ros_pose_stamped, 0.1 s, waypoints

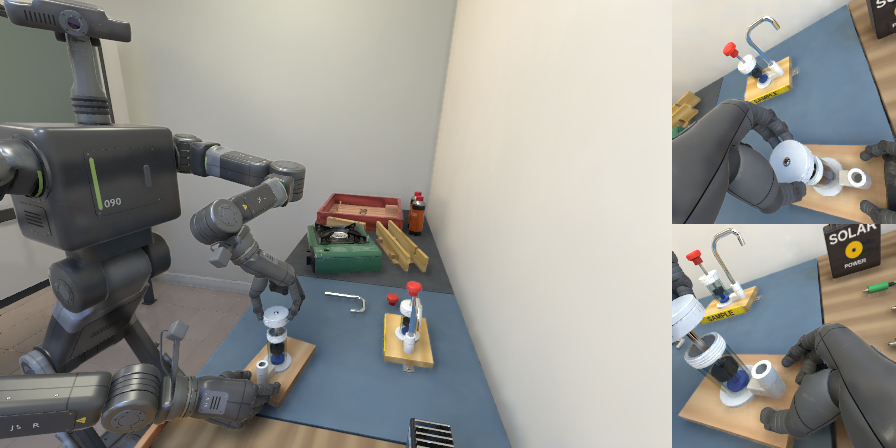R 466 -69 829, -1 85 -53, 100 2 1, 35, tips 16 12 124, 15 80 125, 6 44 74, -10 40 66, -22 40 60. L 464 -2 946, 1 0 -100, -83 -55 -1, 43, tips 15 -16 125, 24 -74 125, 6 -74 125, -10 -43 56, -22 -42 51. Base. Camera 767 -464 1327, -35 88 -32, 92 38 4
right_pose: {position: {x: 0.4662, y: -0.0686, z: 0.8292}, orientation: {x: -0.610, y: -0.626, z: -0.342, w: 0.345}}
right_gripper: {position: 0.0345}
right_thumb: {thumb_x: 0.0159, thumb_y: 0.0124, thumb_z: 0.1243}
right_index: {index_x: 0.0150, index_y: 0.0803, index_z: 0.1255}
right_middle: {middle_x: 0.0063, middle_y: 0.0436, middle_z: 0.0742}
right_ring: {ring_x: -0.0098, ring_y: 0.0401, ring_z: 0.0661}
right_little: {little_x: -0.0215, little_y: 0.0395, little_z: 0.0596}
left_pose: {position: {x: 0.4640, y: -0.0025, z: 0.9462}, orientation: {x: -0.881, y: 0.473, z: -0.003, w: 0.002}}
left_gripper: {position: 0.0435}
left_thumb: {thumb_x: 0.0153, thumb_y: -0.0155, thumb_z: 0.1245}
left_index: {index_x: 0.0241, index_y: -0.0738, index_z: 0.1252}
left_middle: {middle_x: 0.0058, middle_y: -0.0742, middle_z: 0.1253}
left_ring: {ring_x: -0.0101, ring_y: -0.0425, ring_z: 0.0559}
left_little: {little_x: -0.0220, little_y: -0.0419, little_z: 0.0508}
base: {forward: 0.0000, left: 0.0000, turn_left: 0.000}

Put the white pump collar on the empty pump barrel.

right_pose: {position: {x: 0.4632, y: -0.0698, z: 0.8177}, orientation: {x: -0.614, y: -0.631, z: -0.332, w: 0.338}}
right_gripper: {position: 0.0321}
right_thumb: {thumb_x: 0.0039, thumb_y: 0.0155, thumb_z: 0.1233}
right_index: {index_x: 0.0130, index_y: 0.0814, index_z: 0.1248}
right_middle: {middle_x: 0.0063, middle_y: 0.0427, middle_z: 0.0738}
right_ring: {ring_x: -0.0107, ring_y: 0.0400, ring_z: 0.0661}
right_little: {little_x: -0.0211, little_y: 0.0398, little_z: 0.0598}
left_pose: {position: {x: 0.4654, y: -0.0027, z: 0.9360}, orientation: {x: -0.879, y: 0.477, z: -0.001, w: 0.004}}
left_gripper: {position: 0.0450}
left_thumb: {thumb_x: 0.0153, thumb_y: -0.0145, thumb_z: 0.1245}
left_index: {index_x: 0.0241, index_y: -0.0748, index_z: 0.1252}
left_middle: {middle_x: 0.0058, middle_y: -0.0752, middle_z: 0.1253}
left_ring: {ring_x: -0.0102, ring_y: -0.0427, ring_z: 0.0557}
left_little: {little_x: -0.0215, little_y: -0.0414, little_z: 0.0511}
base: {forward: -0.0001, left: -0.0003, turn_left: 0.000}
